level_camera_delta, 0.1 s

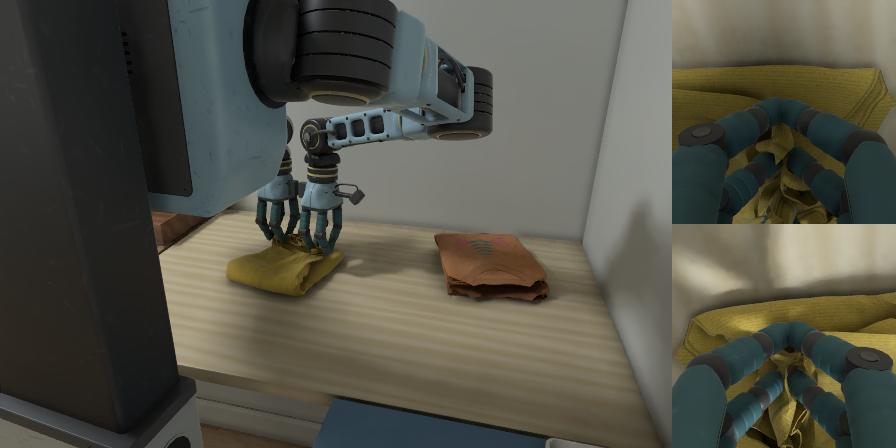R -38 413 902, -5 100 -8, -51 -9 -85, 0, tips 18 -2 131, 19 7 133, -19 9 133, -19 -6 133. L -132 413 960, -4 100 -8, 52 9 85, 0, tips 18 3 131, 19 -6 133, -19 -7 132, -19 9 132. Base. Camera 465, -1 38 93, 100 2 0

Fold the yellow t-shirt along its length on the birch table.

R501501501500500500500t500530478i500456461m500456462r500543461 L501501500500500500500t500472479i500544460m500543463r500457464
